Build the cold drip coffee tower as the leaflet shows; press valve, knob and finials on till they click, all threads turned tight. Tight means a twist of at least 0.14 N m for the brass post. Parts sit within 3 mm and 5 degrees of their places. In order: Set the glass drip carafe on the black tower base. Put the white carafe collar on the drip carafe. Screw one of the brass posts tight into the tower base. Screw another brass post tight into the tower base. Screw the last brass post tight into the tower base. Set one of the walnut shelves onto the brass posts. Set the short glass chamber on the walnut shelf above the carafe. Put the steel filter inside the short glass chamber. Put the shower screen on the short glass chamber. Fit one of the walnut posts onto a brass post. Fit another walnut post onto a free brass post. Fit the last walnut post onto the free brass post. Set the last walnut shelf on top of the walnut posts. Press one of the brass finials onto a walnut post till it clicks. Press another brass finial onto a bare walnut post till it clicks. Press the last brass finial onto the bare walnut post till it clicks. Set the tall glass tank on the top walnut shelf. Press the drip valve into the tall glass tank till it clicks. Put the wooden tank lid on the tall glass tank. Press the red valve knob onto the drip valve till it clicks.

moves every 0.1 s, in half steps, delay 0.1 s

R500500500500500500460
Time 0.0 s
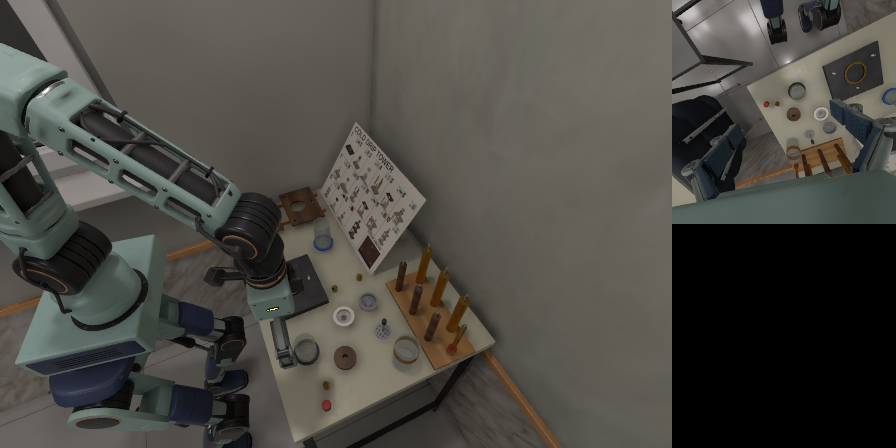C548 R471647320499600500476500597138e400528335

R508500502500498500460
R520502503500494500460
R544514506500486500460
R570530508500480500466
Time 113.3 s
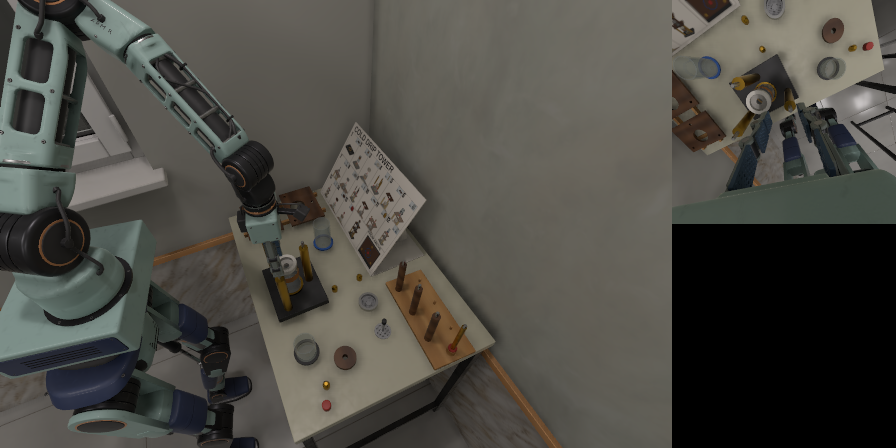C548 R460658367500600500525500403052e400530394

R501492591500392500540
R498498593502388501540
R493504595502388501540
R487508594502388501533e496498499
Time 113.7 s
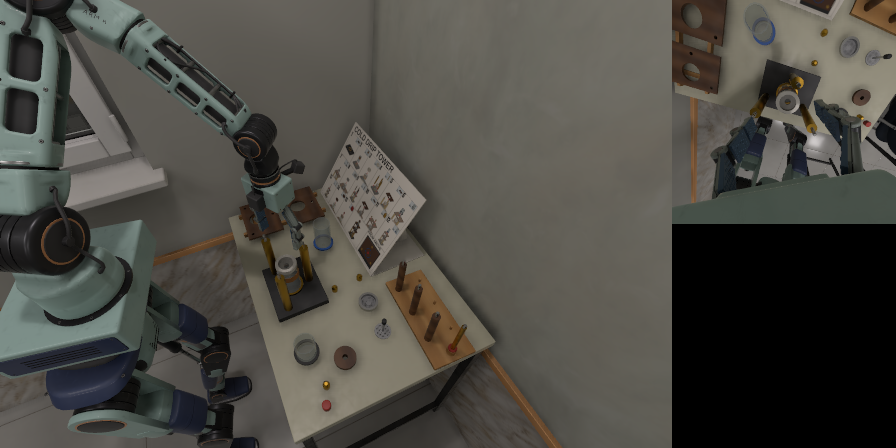C548 R460657389499600500592501462115e396527391

R482512592502386499500
R478516589502388499500
R472520590502388501500
R469522587502388501500
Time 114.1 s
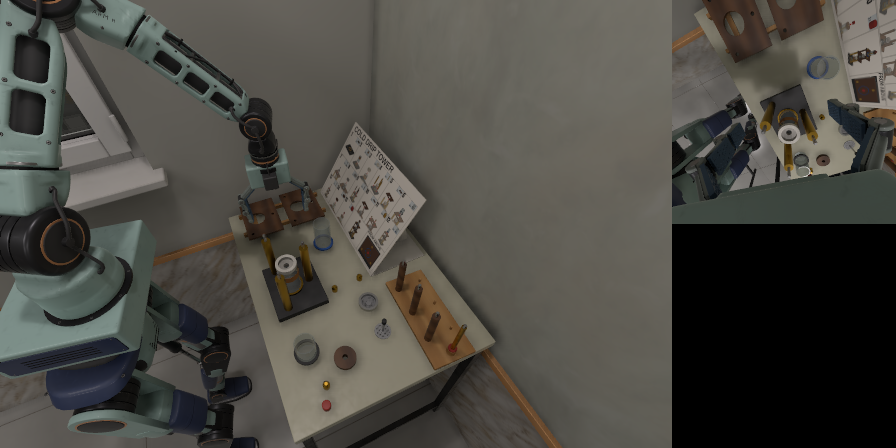C548 R456660407499600500593501536134e396528392

R463526583502386501500
R460530580504386501500e509516515
R457536576504388501500
R454542571502388501500
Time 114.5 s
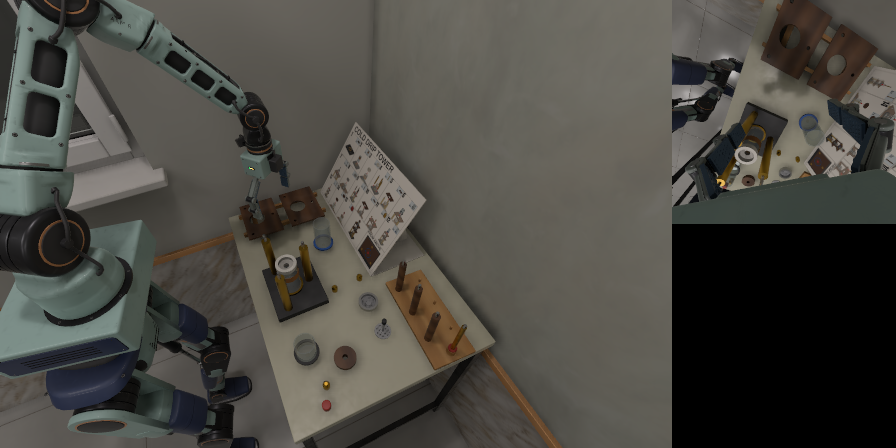C548 R448666425498600500533501594134e398530394

R451546568502386501500
R450550563502386501500
R452556558502388501500
R453564552502388501500
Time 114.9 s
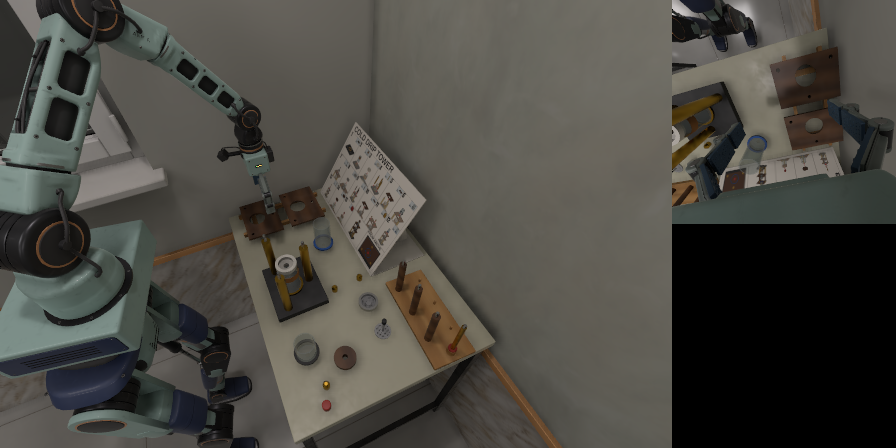C548 R436678441498600498441500580134e402539401

R457570544504388501500
R461576537504388501500
R470580527502390501500
R478580519502398501500e526562526
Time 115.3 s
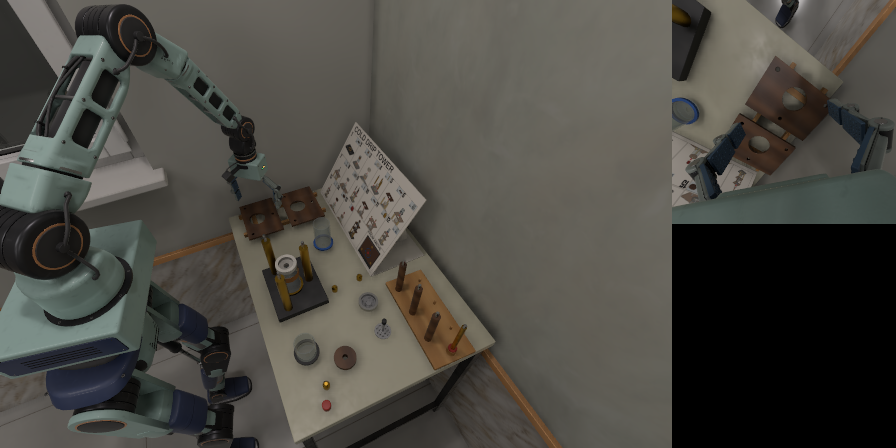C548 R428695449499600498400499507134e408551407

R489566511504418501500
R493548504504440501500
R499524502502470499500
hold
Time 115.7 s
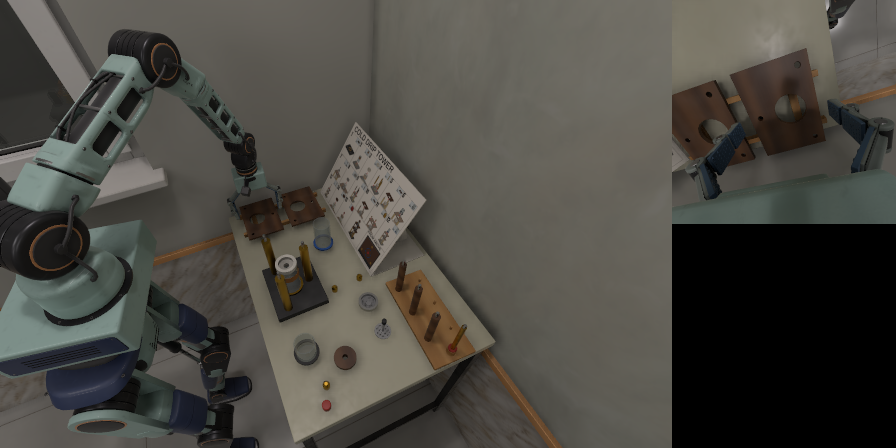C548 R426705451499600499408498462134e412560410

R500500500
hold
R501502498
R501516498
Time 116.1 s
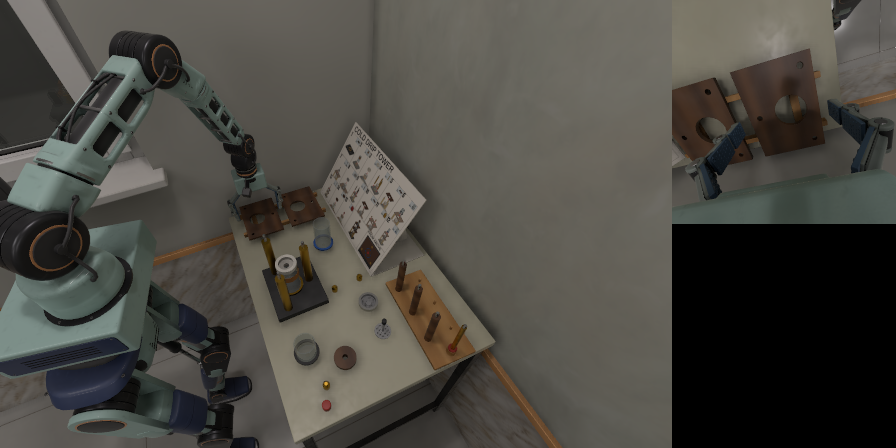C548 R426706451499600499408499462134e412560410

R501530498
R500536500
R500530500
R500516500
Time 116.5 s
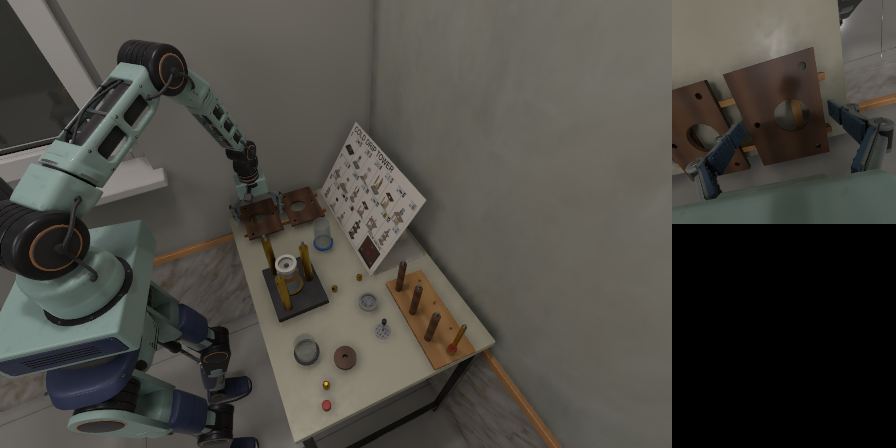C548 R426712450499600499408499462134e413564411

hold
R500500500
hold
R500500500500500500460
R500500500500500500460
R500500500500500500460
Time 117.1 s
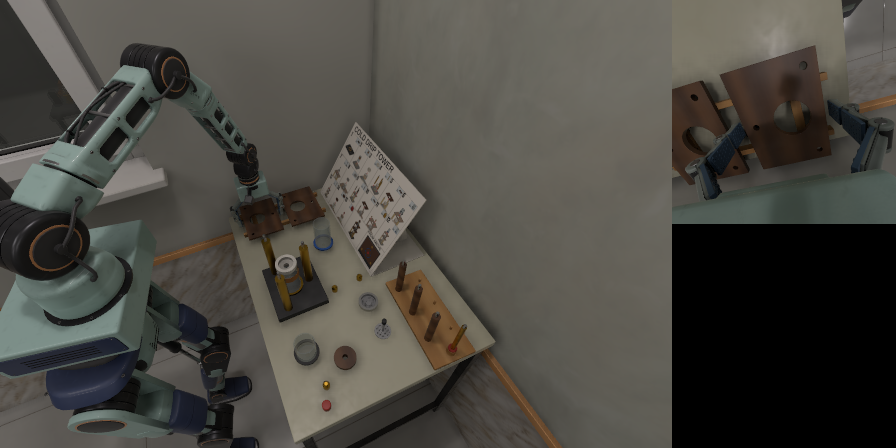C548 R426713450499600499407499462134e413566412

R500500500500500500460
R500500500500500500490
R500500500500500500490
R500498500500500500490
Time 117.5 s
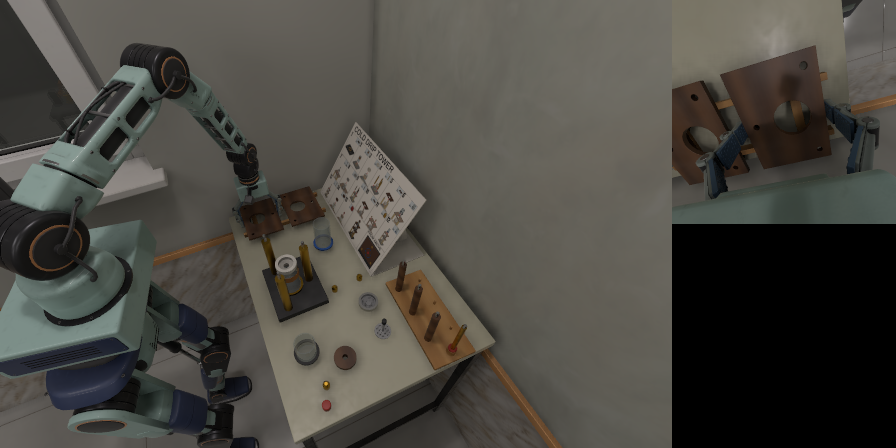C548 R426713450499600499408499462121e413566412

R500482500
R500460500
R503432497
R504410491
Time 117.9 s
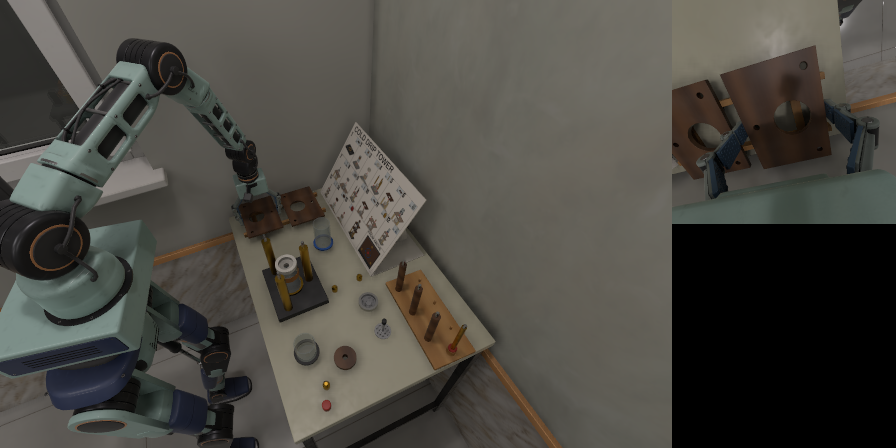C548 R426707450499600499408499462121e412558409

R509394482
R516388471
R526388455
R532396440498498501500
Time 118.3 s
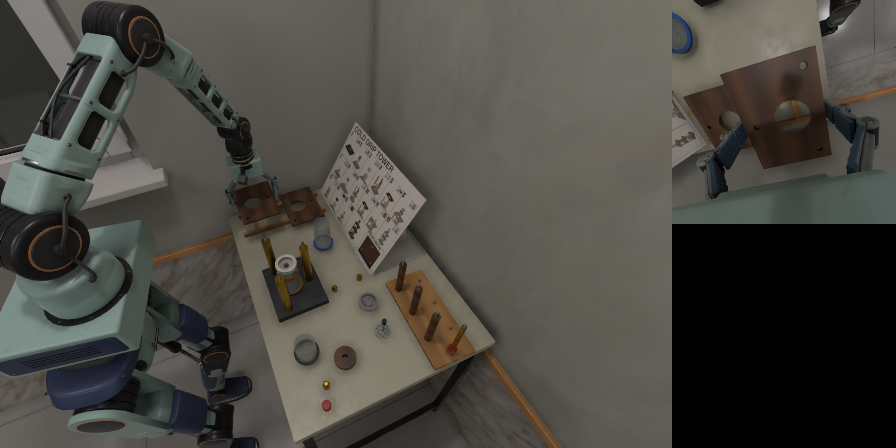C548 R429684446500600500407500462121e412539397

R541410424
R548424411e506434423
R552444404
R556458399
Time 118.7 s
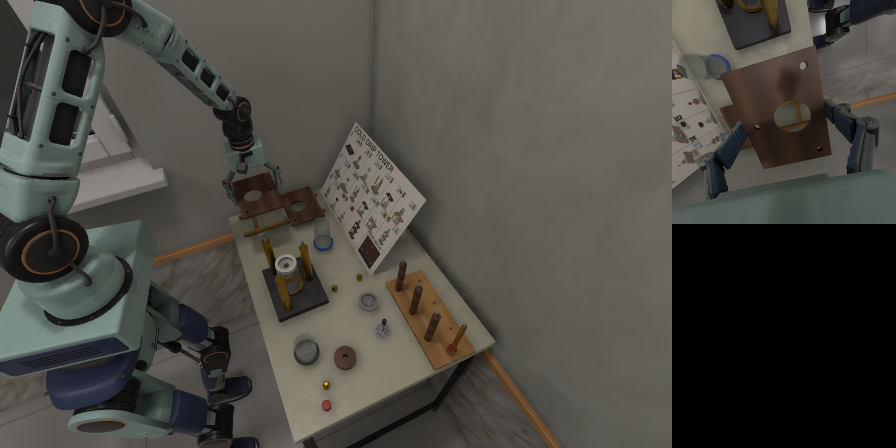C548 R438665428499600500408499461121e413524380

R560472392
R560484390
R560496390
R559504394498498499500
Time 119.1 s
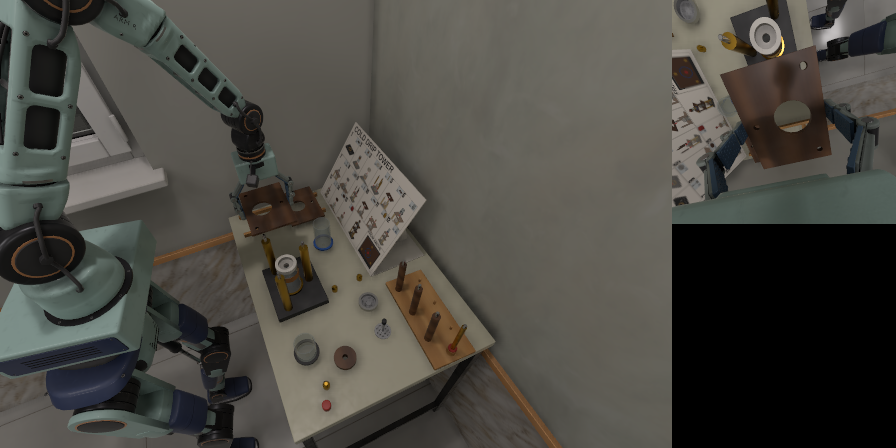C548 R450660405499600500408499461121e418518365

R553510402
R545514417
R532516440
R520514464
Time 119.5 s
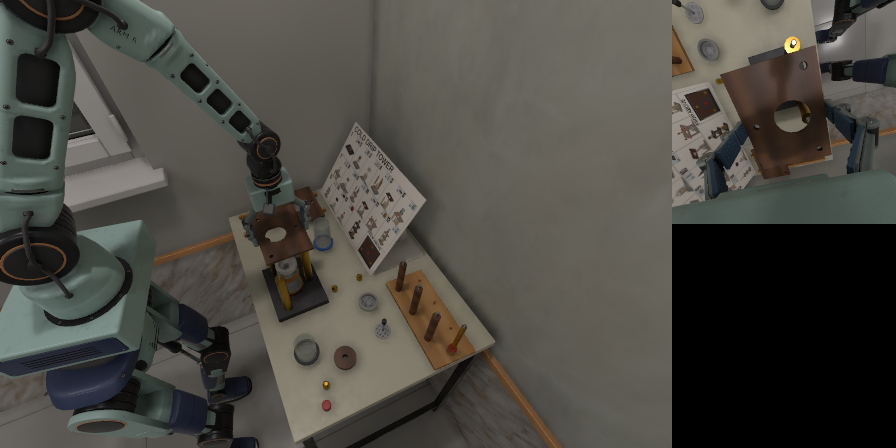C548 R460662387498600500408498460121e424518358

R508508484
hold
R500498500
hold
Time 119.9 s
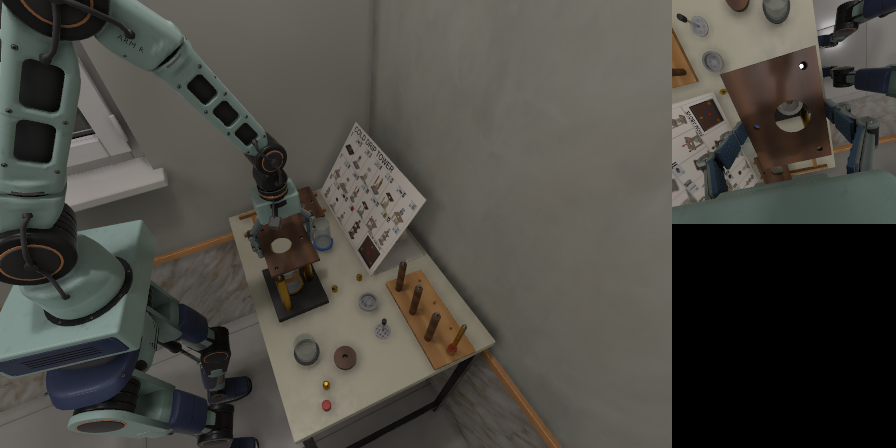C548 R463664382499600499408498460121e426519357

hold
hold
R500506500
R500514500
R500518500
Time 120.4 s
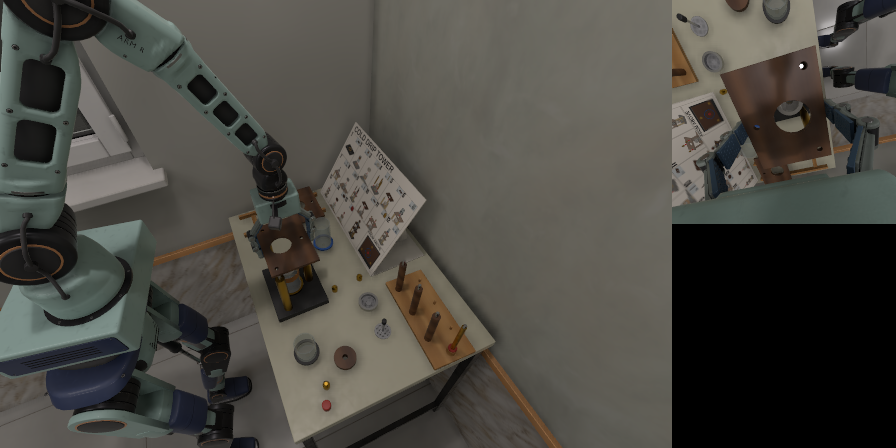C548 R463665382499600499408498460121e427520357

R500518500
R500516500
R500516500
R500516500
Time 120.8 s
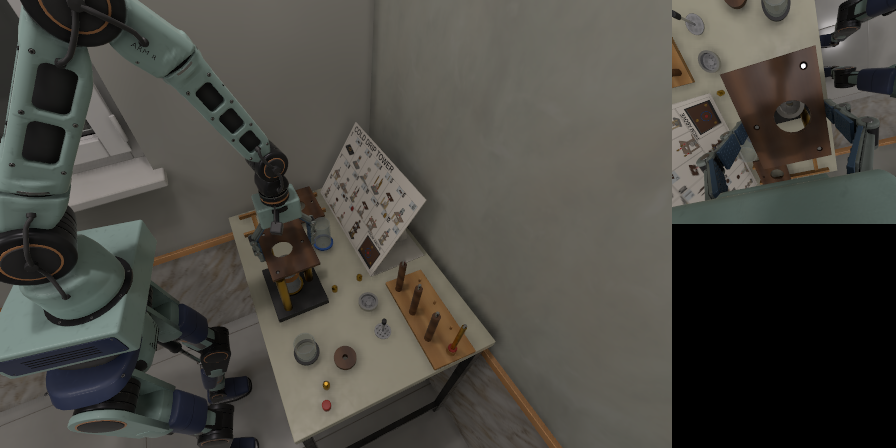C548 R463669382499600499408498460121e429521359

R500516500
R500516500
R500516500
R500510500
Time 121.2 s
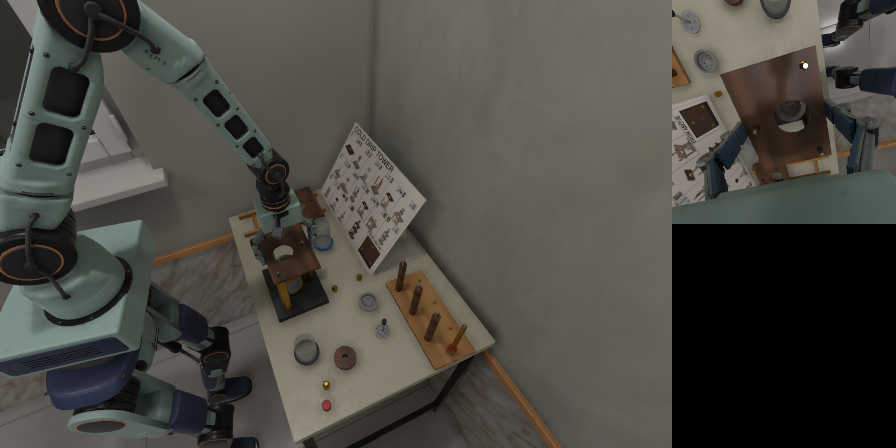C548 R463673382499600499408498460121e431523360

hold
hold
R500500500500500500513
hold
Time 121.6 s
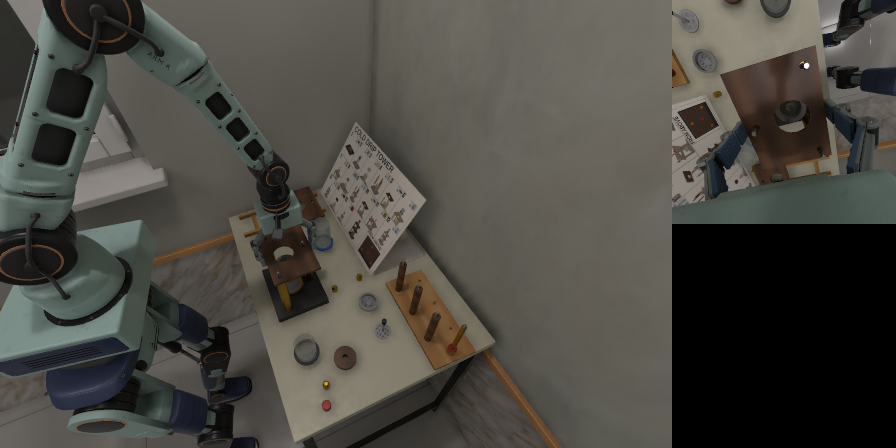C548 R463673382499600499408499460121e432524361

hold
hold
R500494500
R500482500
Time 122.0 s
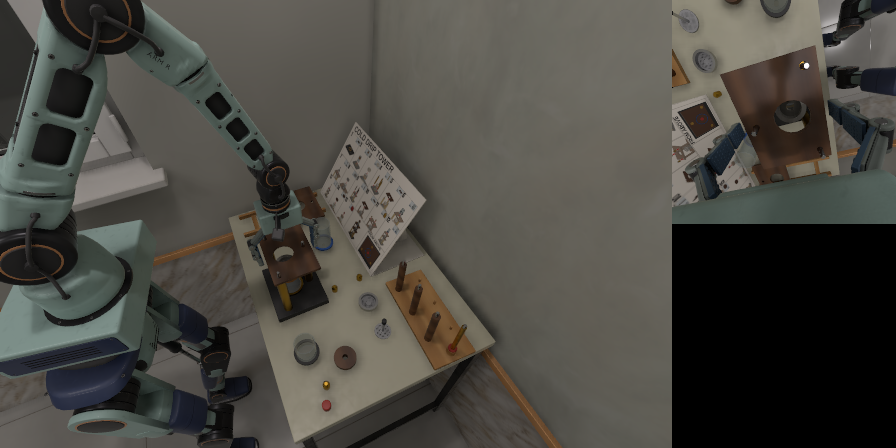C548 R463673382499600499408499460134e432524360

R500466500e477480492
R500454500e469474485
R500454500e470476482
R500464500e477482486
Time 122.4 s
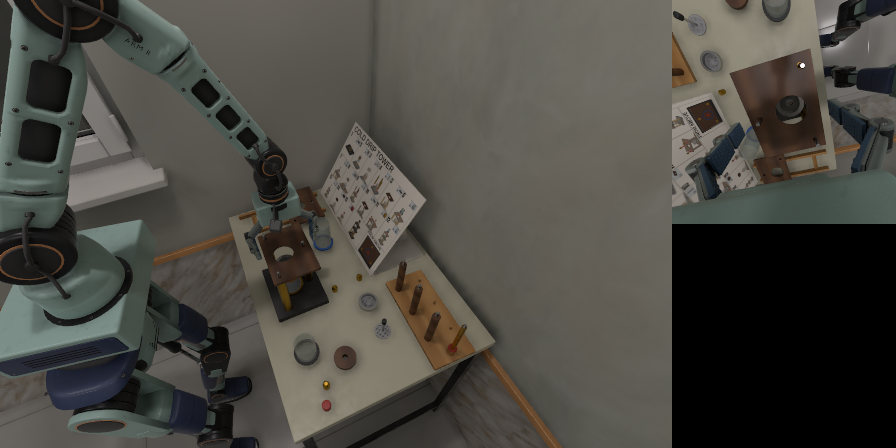C548 R463664382499600499408499460134e426519357

R500478500e486488492
R500492500
hold
hold
hold
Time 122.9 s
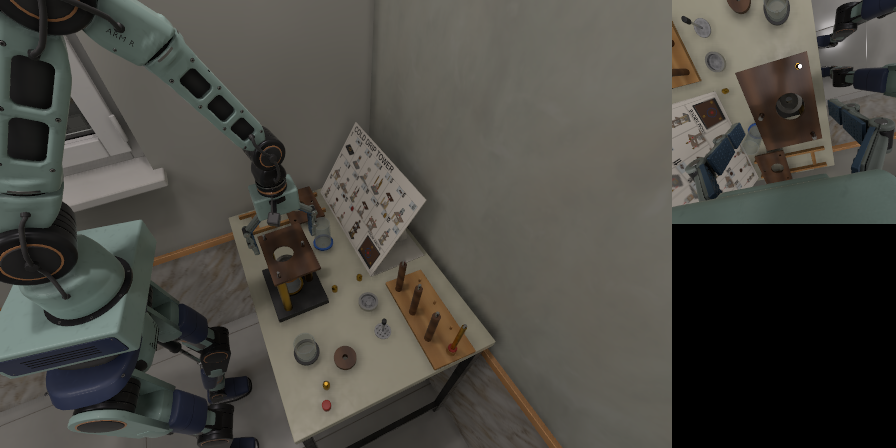C548 R463661382499600499408499460134e424517356

R504490486500490500460
R508482469500478500460
R513482441502464501460
R518490416502450501460
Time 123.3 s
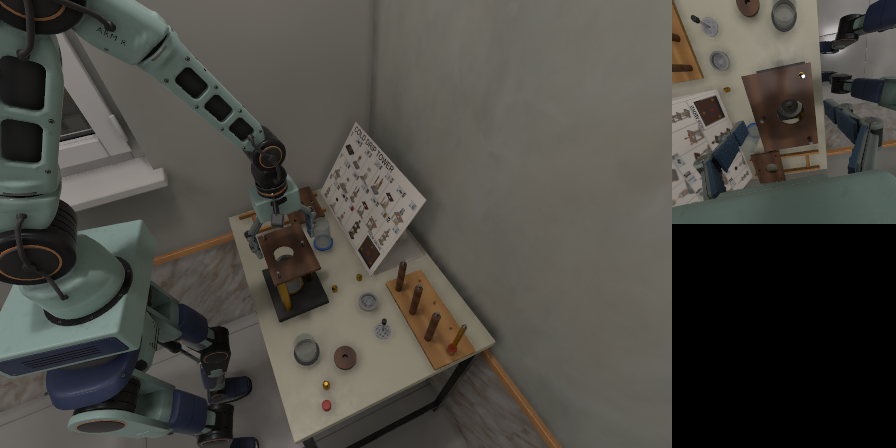C548 R464659377499600499413499450119e423516353

R525500391500436500464
R528512379500428500500
R527532381500426500500
R525548389501428498500
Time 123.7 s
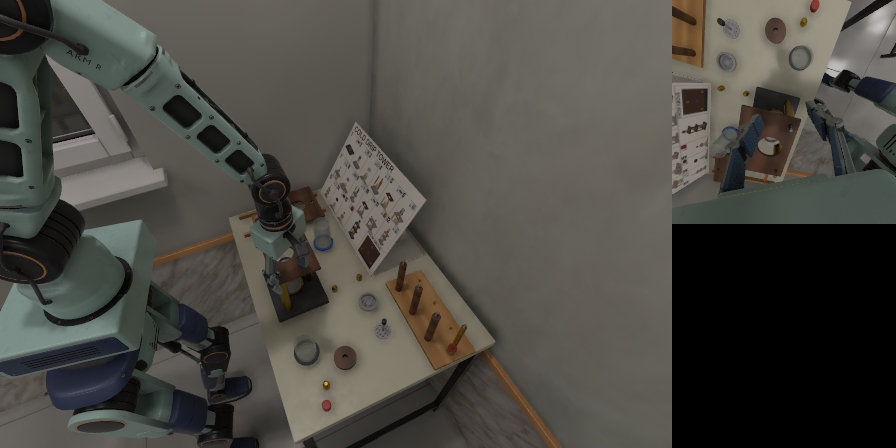C548 R469660354499600500447500415076e426515338

R521564404501432498500
R518574424499436498500
R514584446498440499500
R509586465498446499500e563562465
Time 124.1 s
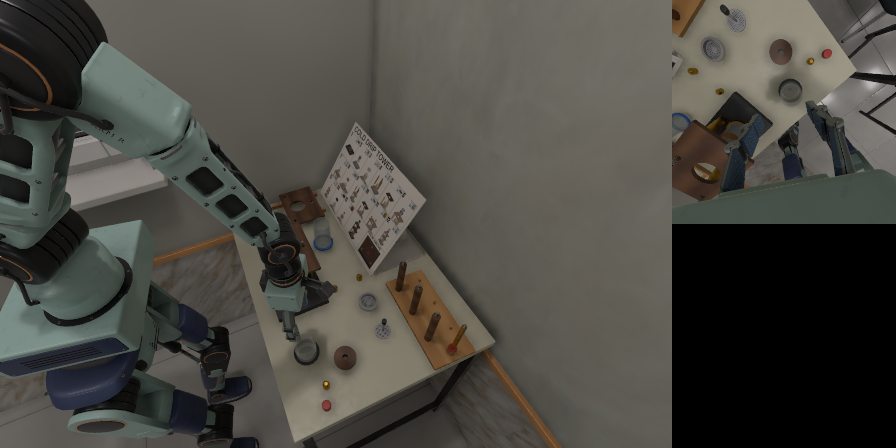C548 R473677334499600501501501400076e442526321

R503570482499458498500e548554475
R501548496501472498500e532536490
R499522502501486498500e516516500
Re505504503
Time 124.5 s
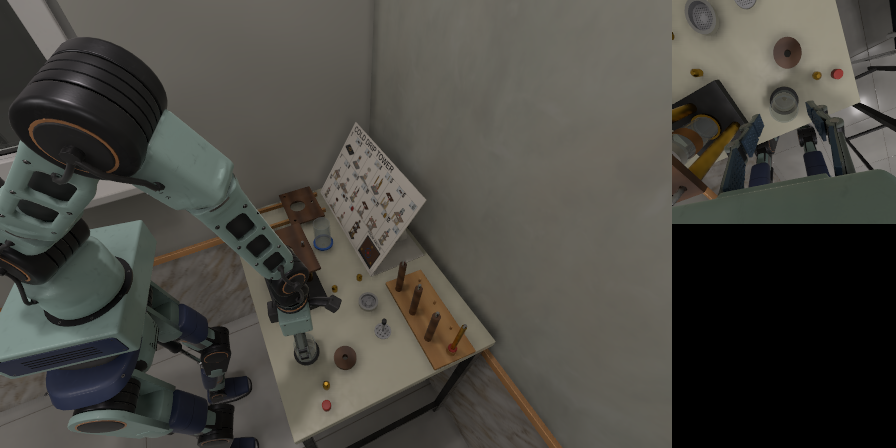C548 R474689331499600501524501403076e449535317

hold
hold
R500520500
R500540500498500499500
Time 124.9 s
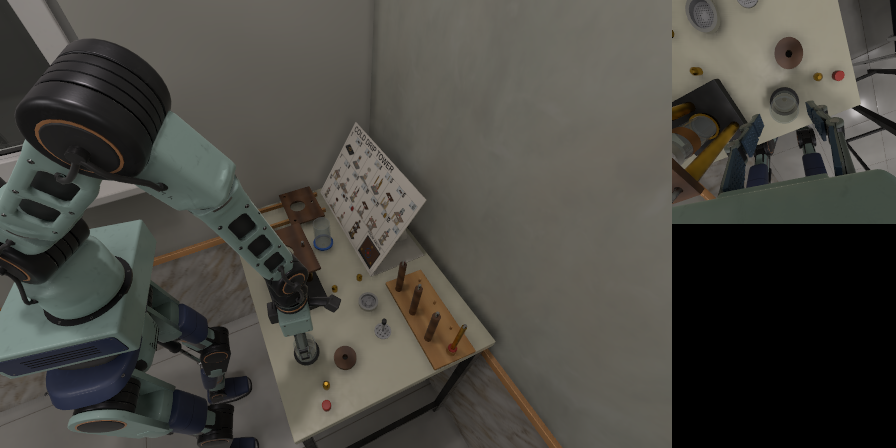C548 R474690331500600501524501403076e450536318

R502546501
R502538501
R499522498
hold
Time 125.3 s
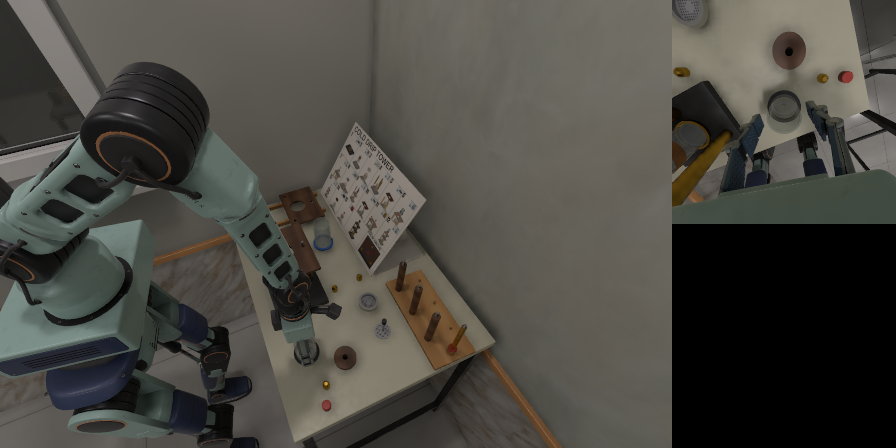C548 R474698331500600500524500403076e455542322

hold
hold
R500500500500500500460
R500500500500500500460
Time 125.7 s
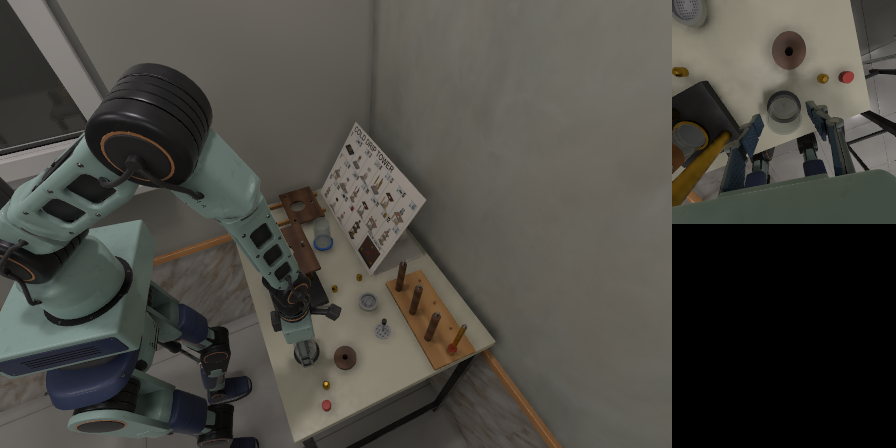C548 R474698331500600500524500403076e456542323

R500500500500500500460
R500500500500500500460
R500500500500500500490
R500500500500500500490
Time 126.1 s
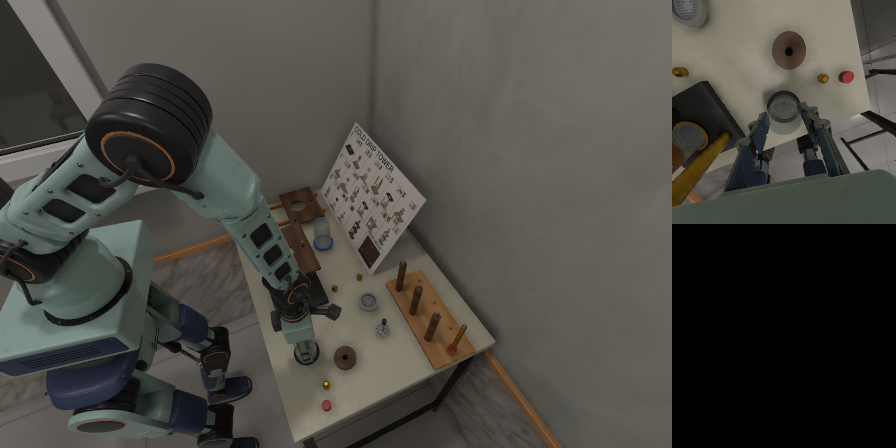C548 R474698331500600500524500403053e456542323

R500496500500500500490
R500480500500502500500
R500456500500504500500
R499426502500508500500
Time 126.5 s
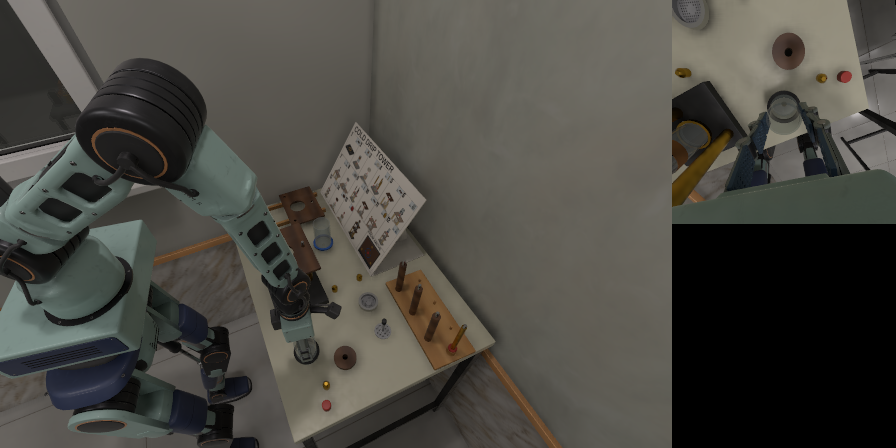C548 R474693331500600500522500403053e453538321

R498402506500510500500
R496380515501512502500
R491372527501514502500
R487372542499514502500
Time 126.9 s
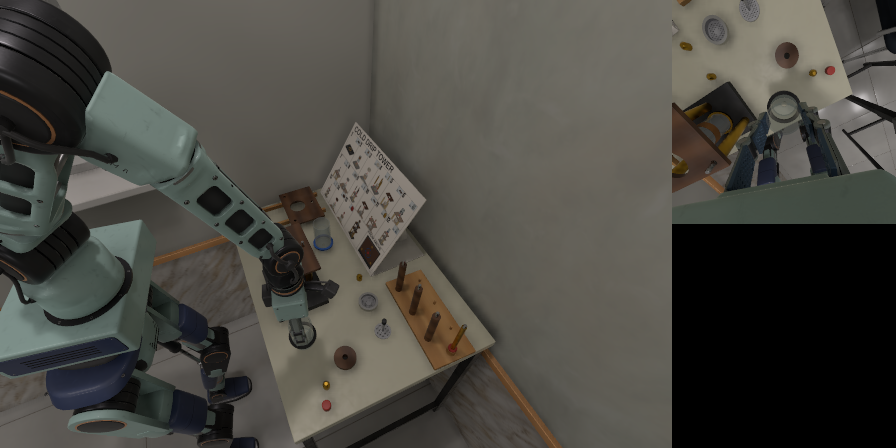C548 R473669334500600500513500401053e435522315

R482382559500514500500
R475402578501514502500
R472422592501514502500
R469446610502514501500
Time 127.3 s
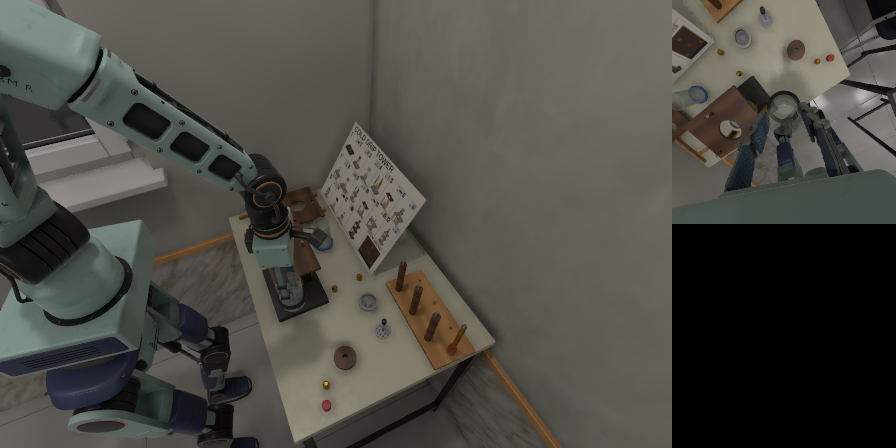C548 R469649347500600499504499400053e420512320

R466468621502514501500
R467490617501514502500
R470508606501512502500
R478518577502508501500
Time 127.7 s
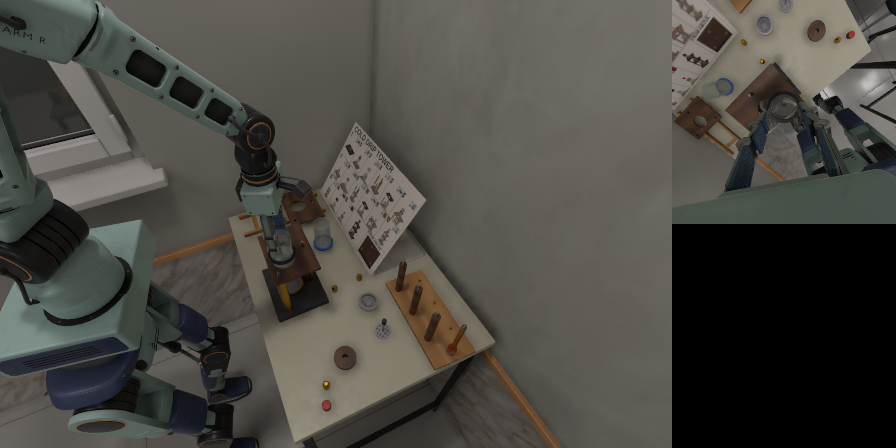C548 R462643374500600499493499400053e418510333

R485520550502506501500
R494524523
R498528506502504501500
R500518500
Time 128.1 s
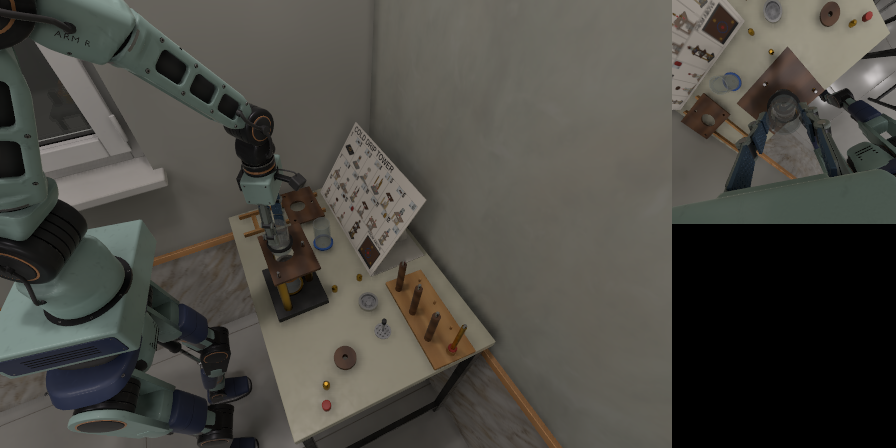C548 R460649381499600499489499401053e423513336

hold
hold
R500508500
R502516501
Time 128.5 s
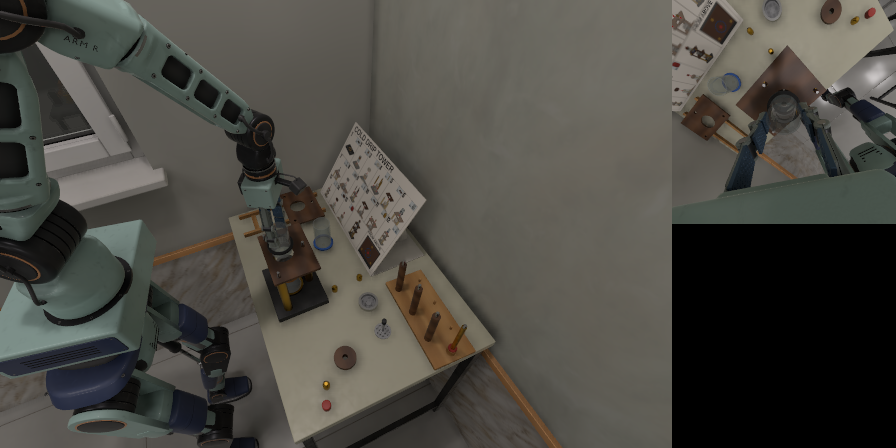C548 R460650381500600500489499401053e423513336

R502518501
R500518500
R498520499501500498500
R500520500
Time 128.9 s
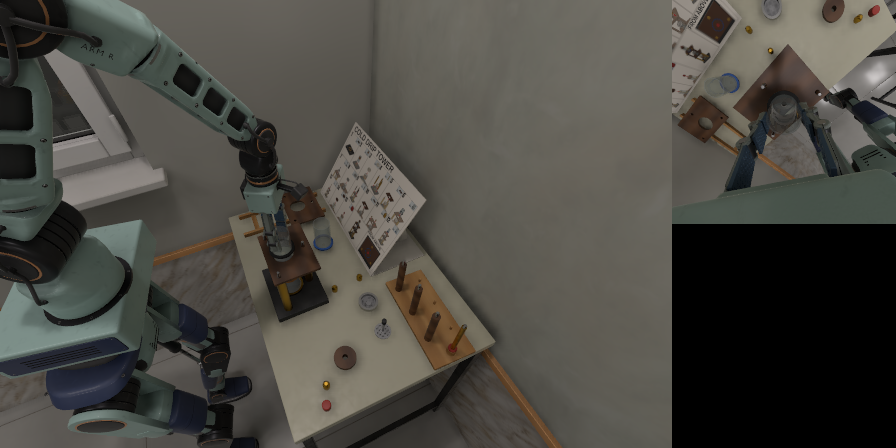C548 R460655381500600500489500401053e427515338

R500520500
R498518499
R498510499
hold
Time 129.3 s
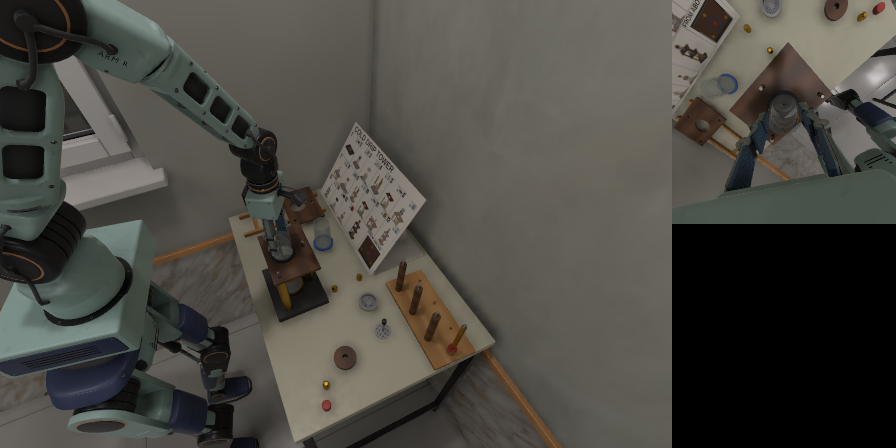C548 R460658381500600499489499401053e429517339

hold
R500502500500500500517
hold
hold
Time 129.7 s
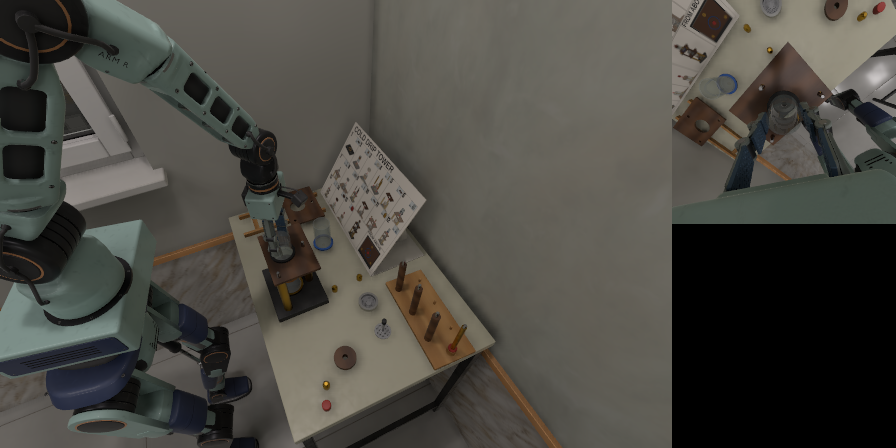C548 R460658381500600499489500401060e429517339

hold
R500496500
R500480500
R500460500
